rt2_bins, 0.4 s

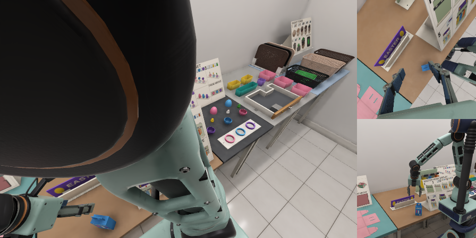R 274 277 196, 26 -20 -95, -64 -77 -1, 77. Base. Camera -12 90 694, 60 -40 -70, -55 -83 0

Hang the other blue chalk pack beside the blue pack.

0 87 124 99 128 128 128 112 128 128 128
